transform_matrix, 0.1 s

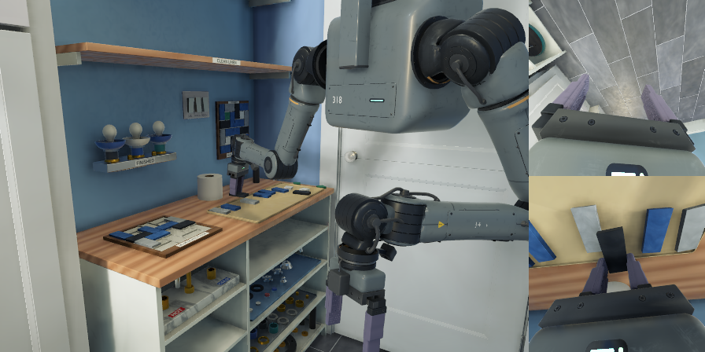R 61 -784 61, 8 -12 -99, 82 57 -1, 36. L 268 219 55, 9 5 -99, 2 100 5, 94. Base. Camera 677 685 465, -45 -87 -21, -89 46 0
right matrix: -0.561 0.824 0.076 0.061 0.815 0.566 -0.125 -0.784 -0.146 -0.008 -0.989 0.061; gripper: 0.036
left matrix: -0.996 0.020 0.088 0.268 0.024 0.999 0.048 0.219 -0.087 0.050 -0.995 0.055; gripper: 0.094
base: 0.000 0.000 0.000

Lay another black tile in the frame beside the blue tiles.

right matrix: -0.559 0.826 0.079 0.111 0.817 0.564 -0.121 -0.768 -0.144 -0.003 -0.990 0.062; gripper: 0.026
left matrix: -0.996 0.020 0.088 0.267 0.024 0.999 0.047 0.218 -0.087 0.049 -0.995 0.055
